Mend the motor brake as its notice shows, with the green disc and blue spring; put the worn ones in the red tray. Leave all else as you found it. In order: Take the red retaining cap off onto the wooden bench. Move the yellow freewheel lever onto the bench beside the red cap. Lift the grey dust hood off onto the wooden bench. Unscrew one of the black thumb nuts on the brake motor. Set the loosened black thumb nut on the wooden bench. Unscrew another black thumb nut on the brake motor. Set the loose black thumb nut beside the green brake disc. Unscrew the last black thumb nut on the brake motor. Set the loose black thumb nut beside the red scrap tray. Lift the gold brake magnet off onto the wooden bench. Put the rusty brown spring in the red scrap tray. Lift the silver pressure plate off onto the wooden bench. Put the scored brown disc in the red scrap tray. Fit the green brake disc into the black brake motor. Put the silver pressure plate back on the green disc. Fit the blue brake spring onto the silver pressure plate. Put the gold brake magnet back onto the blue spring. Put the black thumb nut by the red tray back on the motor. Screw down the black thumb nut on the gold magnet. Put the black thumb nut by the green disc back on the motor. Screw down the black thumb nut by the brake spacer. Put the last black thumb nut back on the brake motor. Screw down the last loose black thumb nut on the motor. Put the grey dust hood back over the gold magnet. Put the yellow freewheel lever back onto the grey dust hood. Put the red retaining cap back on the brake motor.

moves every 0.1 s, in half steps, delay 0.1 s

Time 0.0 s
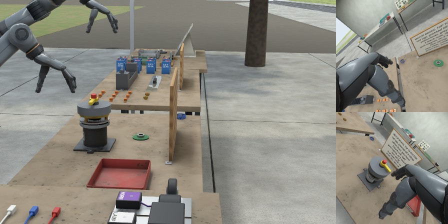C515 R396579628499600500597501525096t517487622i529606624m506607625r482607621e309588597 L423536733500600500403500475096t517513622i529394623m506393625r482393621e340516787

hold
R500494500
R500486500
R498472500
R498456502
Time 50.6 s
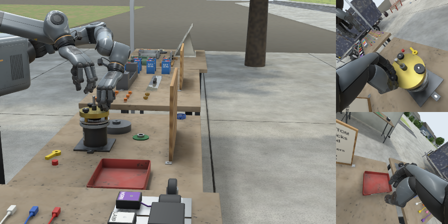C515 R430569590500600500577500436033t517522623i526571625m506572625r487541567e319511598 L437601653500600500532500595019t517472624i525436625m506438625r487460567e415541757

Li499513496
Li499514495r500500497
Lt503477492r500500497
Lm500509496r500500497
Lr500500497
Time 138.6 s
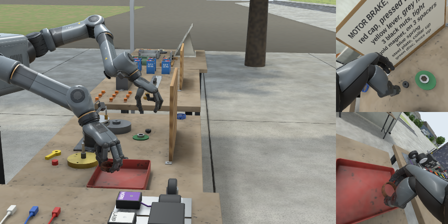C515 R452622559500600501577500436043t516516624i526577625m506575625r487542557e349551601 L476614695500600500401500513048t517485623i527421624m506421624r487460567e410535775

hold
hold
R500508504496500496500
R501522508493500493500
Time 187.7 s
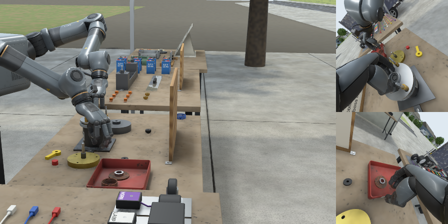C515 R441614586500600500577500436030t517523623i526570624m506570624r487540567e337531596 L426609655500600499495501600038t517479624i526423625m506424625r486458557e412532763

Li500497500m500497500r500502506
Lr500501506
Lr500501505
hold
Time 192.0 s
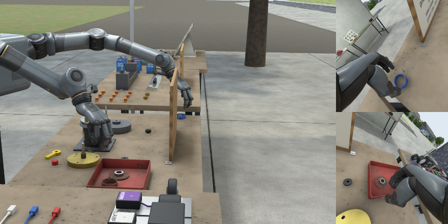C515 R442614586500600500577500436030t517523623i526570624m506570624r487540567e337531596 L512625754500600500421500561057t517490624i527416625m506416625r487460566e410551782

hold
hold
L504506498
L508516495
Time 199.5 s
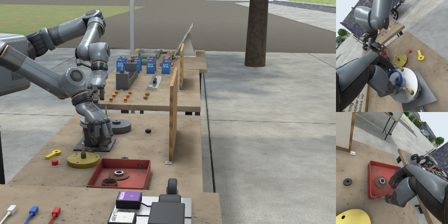C515 R441614586500600500577500436030t517523623i526570624m506570624r487540567e337531596 L426602654500600499495501600043t516485623i526424625m506426624r487458556e411529763

L498524500
L500514500
L500506500
hold
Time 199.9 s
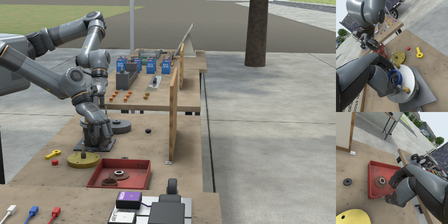C515 R441614586500600500577500436030t517523623i526570624m506570624r487540567e337531596 L426608653500600499495501600043t516485623i526424625m506426624r487458556e412530762

hold
hold
L500504500
L500508500
L500510500
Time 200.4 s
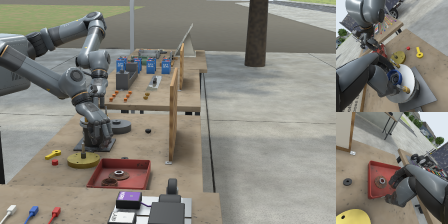C515 R441614586500600500577500436030t517523623i526570624m506570624r487540567e337531596 L426609653500600499495501600043t516485623i526424625m506426624r487458556e412531762

L500508500
hold
L498502500
hold
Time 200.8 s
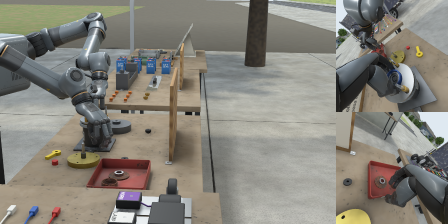C515 R441614586500600500577500436030t517523623i526570624m506570624r487540567e337531596 L426610653500600499495501600043t516485623i526424625m506426624r487458556e412531761

hold
L500500500t501487498i500507499m500507498r500499500
L500498500t500496500i500502500m500502500r500499500
Lt500501500i500499500m500499500r500501500
L500496500t500501500r500501500
Lt500501500i500498500m500498500
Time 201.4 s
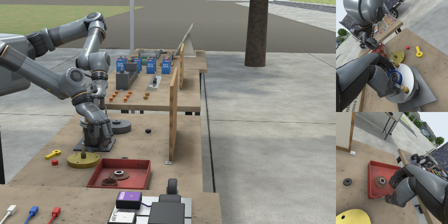C515 R441614586500600500577500436030t517523623i526570624m506570624r487540567e337531596 L426610653500600499495501600046t516486623i526423625m506425625r487458556e412531761

L500496500t500502500i500498500m500498500
L500494500t500505500i501494500m500492500r500500502
L500494500t501506500i501493500m500492500r500501505
L498496500t501503500r500502506
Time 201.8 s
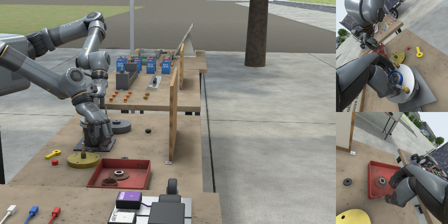C515 R441614586500600500577500436030t517523623i526570624m506570624r487540567e337531596 L426609653500600499495501600054t516490623i527419625m506420625r487458557e412531762

Lr500502506
Lm500499500r500500505
Lr500500504
R498500502 L500498500
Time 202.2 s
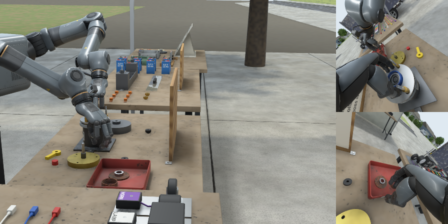C515 R441614586500600500577500436030t517523623i526570624m506570624r487540567e337531596 L426609653500600499495501600060t516492623i527415625m506415625r487460565e412531762

R493498509500496500500 L500486500
R484498520500492500500 L500472500
R468496539500484500500 L500450502
R453494559502478500500 L500432504t500496500i500503500m500503500e487474513
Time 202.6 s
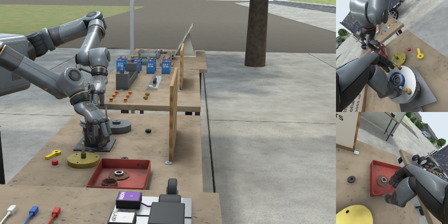C515 R439614589500600500580500440030t517523623i526570624m506570624r487540567e336530595 L426604653500600499495501600060t516492623i527415625m506415625r487460566e411530762

R445490572502474500500 L508440519t500491500i499508500m500508500
R441494576500470500500e452480484 L516462539t500487500i499512500m500512500
R450504567500474500500e465488489 L528492560t500499500i500501500m500501500
R463514552502480500500e475498490 L535518575502500500500t501495500i500502500m500502500
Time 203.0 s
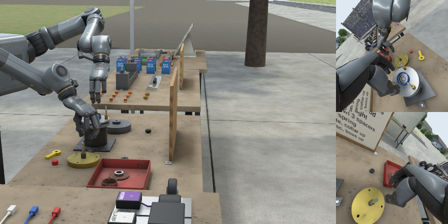C515 R427613604500600500590499457030t517523623i526570624m506570624r487540567e325527591 L429593659500600498495502600041t516482623i526424625m506424625r487460566e409526768

R479522528 L536538577t500501500i500503500m500502500
R493522511500496502500 L535548573t500497500m500505500
R498514502 L533554569502500502500t500496500i500505500m500505500
R500506500 L531556567t500493499i500503499m500503499
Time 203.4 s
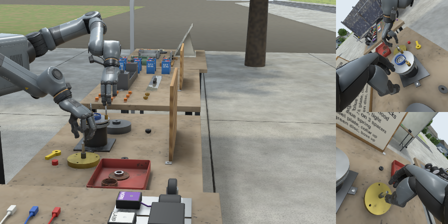C515 R423617610500600500593500464030t517523623i526570624m506570624r487540567e323527590 L437602676500600499495501600038t517482624i526427625m506426625r487460566e406530780

L526550560t500499500i500501500m500501500
L521542548t500499500i500502500m500502500e494512519
L515530533t501494499i500504499m500504499r500499498e495504511
L510520519t500500501i500499500m500500501r500500501
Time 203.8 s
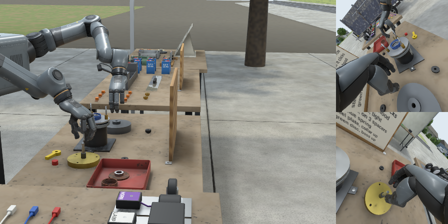C515 R423617610500600500593500464030t517523623i526570624m506570624r487540567e323528590 L442612688500600499495501600032t517478623i526429625m506429624r487460566e404535787

L505508510t500501500i500498500m500499500r500500501
R500498500
Lm500499500
hold
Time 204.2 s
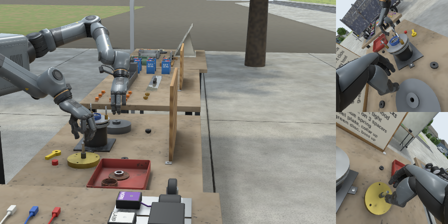C515 R423617610500600500593500464030t517523623i526570624m506570624r487540567e323528590 L443614690500600500495500600032t517478623i526428624m506429624r487460567e404536788

R500502500
R500512498
R500524498
R500540498
R500554500
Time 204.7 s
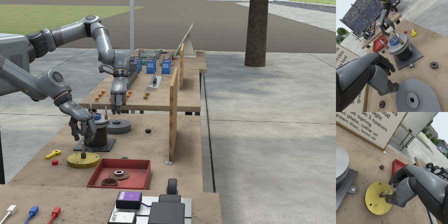C515 R423620610500600500593500464030t517523623i526570624m506570624r487540567e324529590 L443614690500600500495500600033t517478623i526428624m506429625r487460567e404536788

R500556500
R500548500500500498500
R500532500e510516499
R500518500
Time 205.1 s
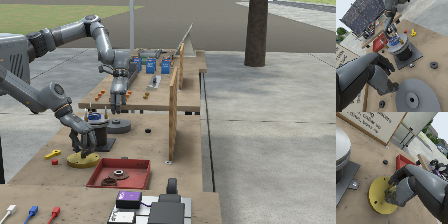C515 R423631610500600500593500464030t517523623i526570624m506570624r487540567e327536588 L443614690500600500495500600033t517478623i526428624m506429625r487460567e404536788

R500508500
L500502500
hold
Rt500502500i500498500m500498500
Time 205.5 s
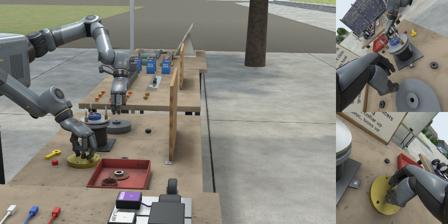C515 R423633610501600500593500464030t517523623i526570624m506570624r487540567e328537589 L443614690500600500495500600033t517478623i526428624m506429625r487460567e404535787

Rt500504500i500496500m500496500
hold
Rt500504500i500496500m500496500
Rt500504500i500496500m500496500
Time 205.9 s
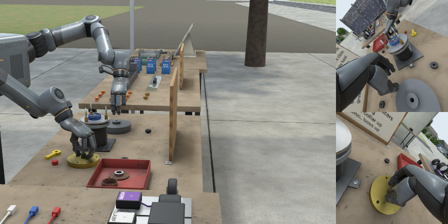C515 R423633610500600500593500464026t517525623i525568624m506568624r487540567e328537589 L443614690500600500495500600033t517478623i526428624m506429625r487460567e404535787

Ri500496500m500496500
Rt500504500i500496500m500496500
Rt500504500i500496500m500496500
Rt500504500i500496500m500496500
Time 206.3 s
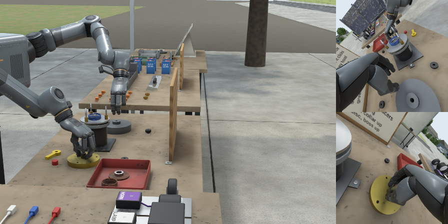C515 R423633610500600500593500464018t517528623i525563624m506563624r487540567e328537589 L443614690500600500495500600033t517478623i526428624m506429625r487460567e404535787

Rt500504500i500495500m500496500
R500502500t499500500i500497500m500496500
Ri500501500m500495500
Rt500506498i500497499m500499499r500500499
Rt501517495i499492497m500495497r500500497
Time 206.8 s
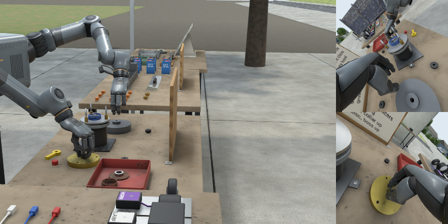C515 R423633610501600500593500464012t517530624i525559625m506558625r487540567e328537589 L443614690500600500495500600033t517478623i526428624m506429625r487460567e404535787

Rt503526491i499487496m500491495
Rt503523492r500500497
Rt503524491i499487495m500490495r500500497
Rt504525491i499487495m500489495r500500497
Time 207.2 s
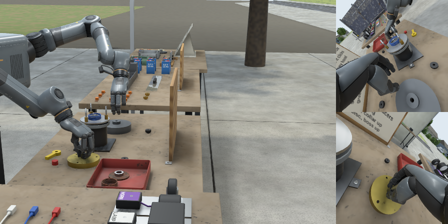C515 R423633610501600500593500464009t516533623i525558625m506557624r487540564e328537589 L443614690500600500495500600033t517478623i526428624m506429625r487460567e404535787

Rr500500497
Rr500500497
hold
R500498500t504525490r500501497
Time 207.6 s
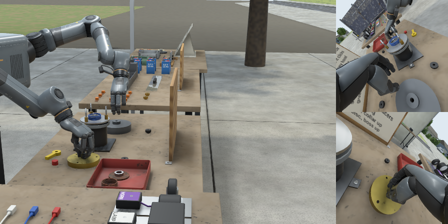C515 R423633610501600500593500464008t516533623i524558625m506557624r487540560e328537589 L443614690500600500495500600033t517478623i526428624m506429625r487460567e404535787

R500484500
R500466500
R503436510500502500500i499486494m500489494r500501499
R502414524500504498500
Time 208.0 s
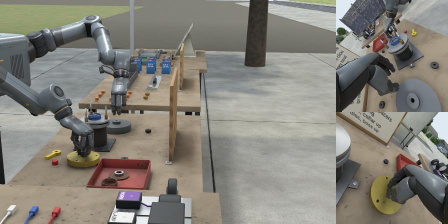C515 R423630610500600500593500463008t517533623i525559625m506557624r487541558e327536589 L443615689499600500495500600033t517478623i526428624m506429625r487460567e404535787

R501398536500506498500e490446517
R502396544500508500500e494444523
R504398546500510500500e496450522
R502400546500510500500e496454522
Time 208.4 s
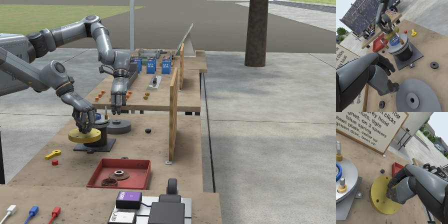C515 R423610617501600500591500458008t517533623i525559625m506557624r487542557e324525591 L443614690500600500495500600033t517478623i526428624m506429625r487460567e404536787

R502400546500508500500e499454526
R501406552500510500500e505456530
R505422568500514500500e522460536
R506438584500516500500e536464545
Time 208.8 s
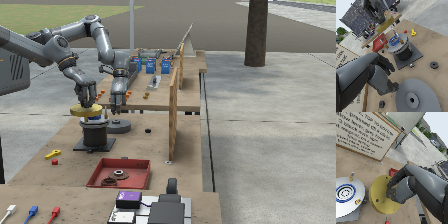C515 R424590628501600501587500451008t517533623i525559625m506557624r487542557e324516597 L443614689500600500495500600033t517478623i526428624m506429625r487460567e404536787

R507446592500518500500e541466554
R507452592500518500500e542468558
R503466578500516500500e539476552
R501482556500512500500e532486539
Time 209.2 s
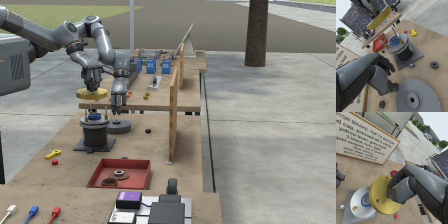C515 R426581645500600500581500441008t517533623i525559625m506557624r487542557e332508608 L443615690500600500495500600033t517478623i526428624m506429625r487460567e404536788

R501502530e520496522
R501512510e511502509
R498508500500500500500
hold
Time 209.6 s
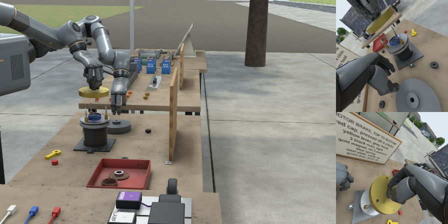C515 R426582654500600500577500437008t517533623i525559625m506557624r487542557e338507613 L443615690500600500495500600033t517478623i526428624m506429625r487460567e404536788

hold
hold
hold
hold
R498504500498494496500t503523491r500501499
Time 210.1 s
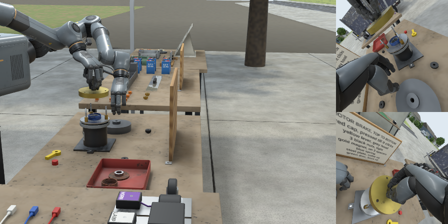C515 R426582654500600500577500437008t517533623i525559625m506557624r487542557e337507613 L443614690500600500495500600033t517478623i526428624m506429625r487460567e404536787

R496516504495488494500
R496532504
R496542500
R498538500
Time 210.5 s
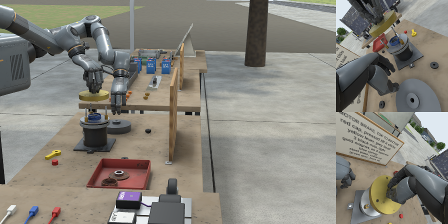C515 R426586654503600498581497441008t517533623i525559625m506557624r486543556e338508612 L443614690500600500495500600033t517478623i526428624m506429625r487460567e404536787

R500524502
R498514500e506502503
R496506500e502500504
R498500500e500500502
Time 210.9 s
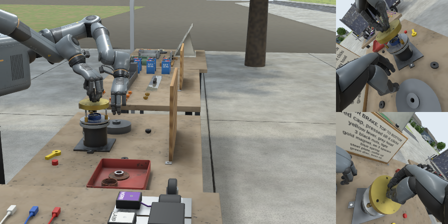C515 R426593654503600498581497441008t517533623i525558625m506557624r486543556e341511612 L443614690500600500495500600033t517478623i526428624m506429625r487460567e404535787

hold
hold
hold
hold
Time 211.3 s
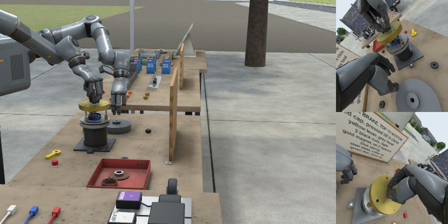C515 R426594654503600498581497441008t517533623i525558625m506557624r486543556e341511612 L443614690500600500495500600033t517478623i526428624m506429625r487460567e404536788

hold
hold
R498492500
hold
L498498500
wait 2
R498504500
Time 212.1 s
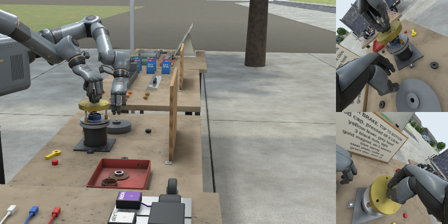C515 R426594654503600498581497441008t517533623i525558625m506557624r486543556e341511612 L443614690500600500495500600033t517478623i526428624m506429625r487460567e404536788

R498514500
R498522500
R500526500
R500522500
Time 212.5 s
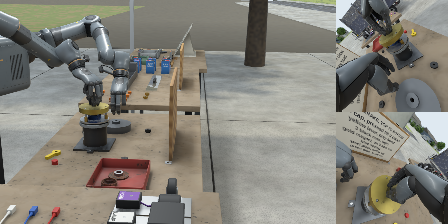C515 R426599654503600498581497441008t517533623i525558625m506557624r486543556e342513612 L443614690500600500495500600033t517478623i526428624m506429625r487460567e404536788

R498512500
hold
hold
hold
R500498500t502518494i499489496m500491495
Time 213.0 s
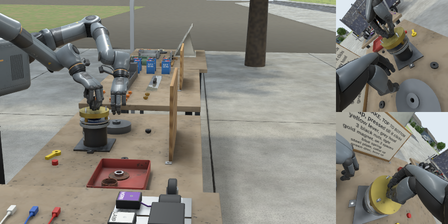C515 R426601654503600498581497441008t517533623i525558625m506557624r486543556e344515612 L443614690500600500495500600033t517478623i526428624m506429625r487460567e404536788

R500496500t501506499i500496499m500497499
Rt500499500i500501500m500501500
R498494500t500499500i500501500m500501500
Rt500499500i500502500m500502500
R498496500t500499500i500502500m500502500
R498496500t500495500i501506500m500507500r500499502
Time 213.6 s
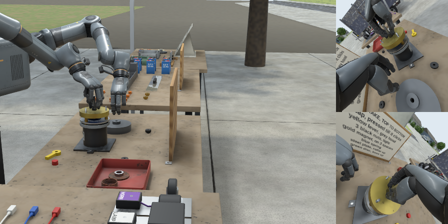C515 R426601654503600498580497441013t517530624i525561625m506559625r486543556e343514612 L443614690500600500495500600033t517478623i526428624m506429625r487460567e404536787

R500496500t500491500i501511500m500512500r500499505
R500498500t500493500i501509500m500510500r500499505
Rr500499505
Ri500501500r500499505
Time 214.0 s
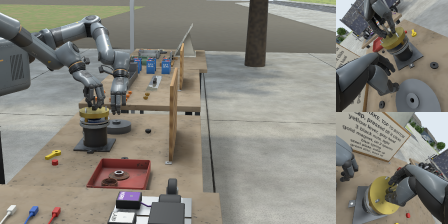C515 R426600654503600498580497441030t517523624i526570625m506569625r487542560e343514612 L443614690500600500495500600033t517478623i526428624m506429625r487460567e404536787

Rr500499505
hold
hold
hold
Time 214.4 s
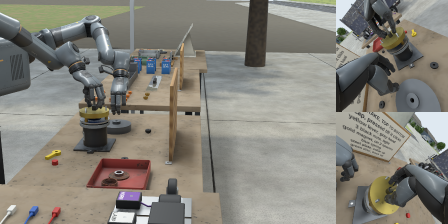C515 R426600654503600498581497441032t517522624i526571625m506571625r487541566e343514612 L443614690500600500495500600033t517478623i526428624m506429625r487460567e404536787

R500502500
hold
R500500500
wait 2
R500484500e492488503
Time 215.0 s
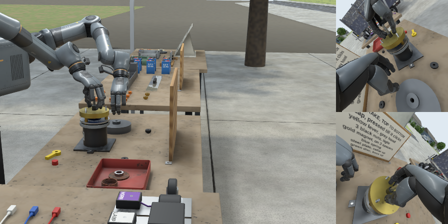C515 R426600654503600498581497441032t517522624i526571625m506571625r487541566e343514612 L443614690500600500495500600033t517478623i526428624m506429625r487460567e404536788

R500466500e486480503
R498444500e478476500
R500428498500498500500e472474499
R514436481500490500500
